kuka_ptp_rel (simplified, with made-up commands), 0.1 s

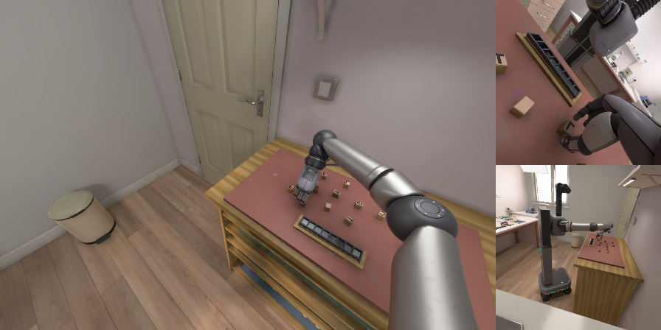R joints 99 37 76 57 -48 -107 -121, 509 -191 898, 0 1 -100, -81 59 0, 18, tips 13 17 104, 13 59 106, 5 36 62, -8 34 56. Torso joints 680. Base. Head 0 40. Camera 136 -2 1363, 76 0 -64, 0 -100 0

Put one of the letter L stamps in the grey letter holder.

PTP_REL {A1 0.01, A2 -0.20, A3 -0.19, A4 -0.06, A5 -0.18, A6 0.03, A7 0.13}
GRIP(10.7)
SET_index({index_x 0.0, index_y -3.1, index_z 0.1})
